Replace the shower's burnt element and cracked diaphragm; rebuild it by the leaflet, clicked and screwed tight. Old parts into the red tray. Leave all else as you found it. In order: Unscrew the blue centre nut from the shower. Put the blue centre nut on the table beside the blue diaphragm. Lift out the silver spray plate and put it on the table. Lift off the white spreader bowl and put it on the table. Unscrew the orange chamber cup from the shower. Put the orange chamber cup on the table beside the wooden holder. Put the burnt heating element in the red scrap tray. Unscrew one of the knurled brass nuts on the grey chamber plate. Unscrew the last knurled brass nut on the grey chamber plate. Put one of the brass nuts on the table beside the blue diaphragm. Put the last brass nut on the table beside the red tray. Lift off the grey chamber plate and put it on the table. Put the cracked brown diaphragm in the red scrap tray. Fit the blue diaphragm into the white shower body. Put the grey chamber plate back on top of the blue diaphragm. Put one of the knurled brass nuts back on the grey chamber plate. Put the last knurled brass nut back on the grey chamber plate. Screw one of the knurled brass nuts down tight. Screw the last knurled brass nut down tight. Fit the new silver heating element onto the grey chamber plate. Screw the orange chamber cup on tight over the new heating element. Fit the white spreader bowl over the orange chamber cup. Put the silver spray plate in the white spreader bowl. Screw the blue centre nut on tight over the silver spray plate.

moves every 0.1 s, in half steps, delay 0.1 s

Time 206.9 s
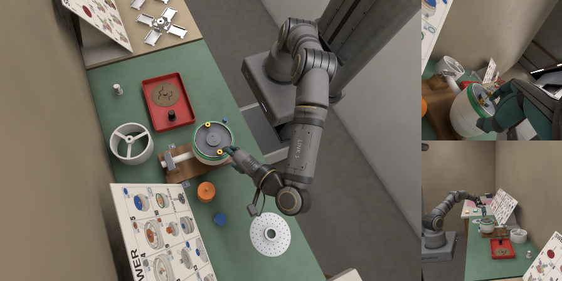C567 R520662305470588537444452568026t513513604i513566605m505537562e565614347

hold
hold
hold
hold
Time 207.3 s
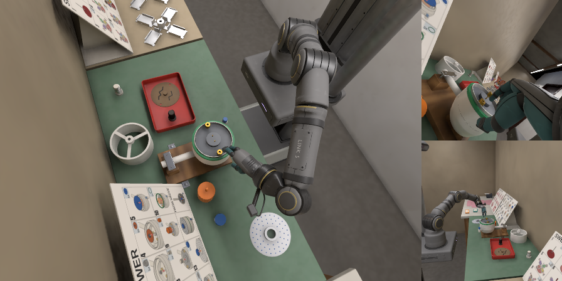C567 R520662305470588537444452568026t513513604i513566605m505537562e565614347

hold
hold
hold
hold
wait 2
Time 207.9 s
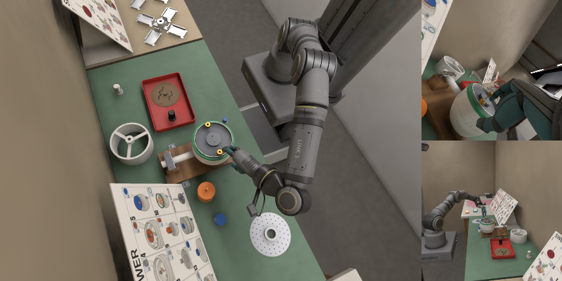C567 R520662305470588537444452568026t513513604i513566605m505537562e565614347

hold
hold
hold
hold
hold
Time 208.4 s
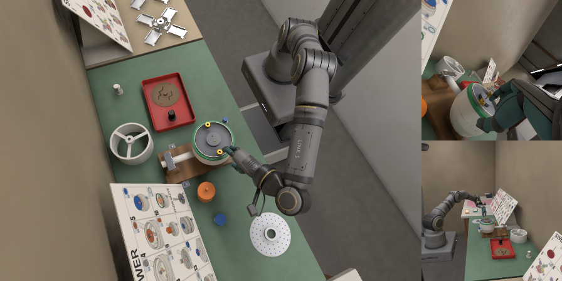C567 R520662305470588537444452568026t513513604i513566605m505537562e565614347

hold
hold
hold
R494486501499490494500
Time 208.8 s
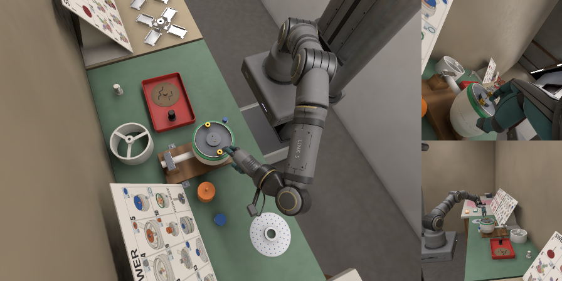C567 R520662305470588537444452568026t513513604i513566605m505537562e565614347

R486474502500478488500
R473464502497456477500
R463464505496438471500
R455468506493418465500
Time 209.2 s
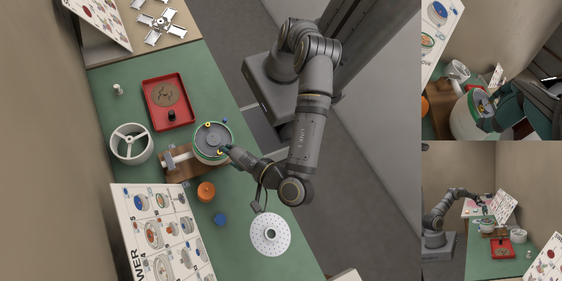C567 R518659305471590533433457560026t513513604i513566605m505537562e564608350

R450474509491408464500
R453478516488400468500
R457482520486398472500
R464484529483396478500
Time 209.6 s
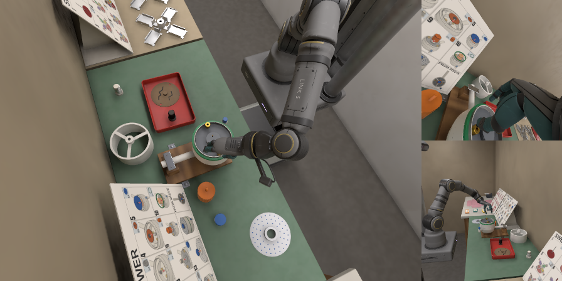C567 R509654306479597512403478509025t513513604i513566605m505537562e563590369

R469490534482400483500
R477492533483420490500
R484494526486442496500
R489496521488458496500
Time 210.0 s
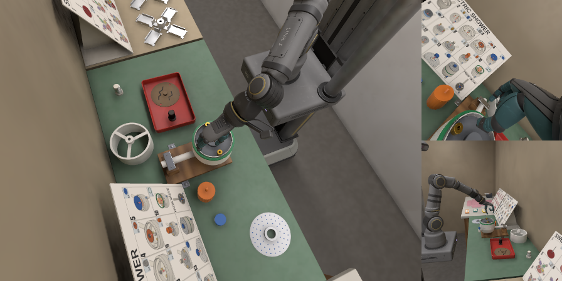C567 R504653311488599493412486456025t513513604i513566605m505537562e567581391

R493498519490462497500
R493500521490464497500
R493500521490464499500
R493500521490468501500
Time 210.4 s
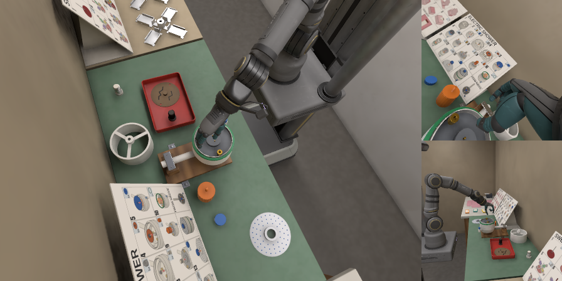C567 R504653314492598485424484437025t513513604i513566605m505537562e569579397

R493498521492470503500
R497500522494472503500
R497500520492472503500
R498500518492470503500
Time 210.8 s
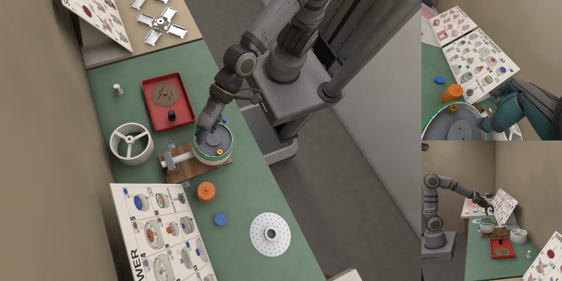C567 R503653318494597478437480425025t513513604i513566605m505537562e570579400

R496500518490470503500
R499502524489464505500
R500506544483444510500
R500510563474424515500
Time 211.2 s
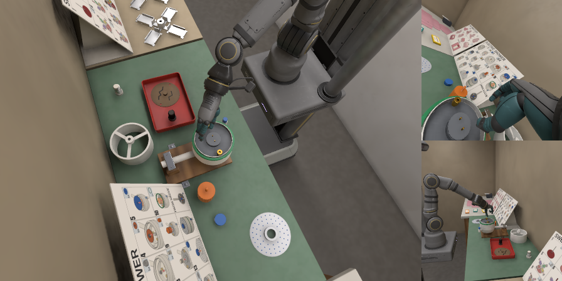C567 R503653321497596471454473415025t513513604i513566605m505537562e569579401

R500516573469416520500
R501528567469424520500
R502550549478448515500
R500568526487472508500
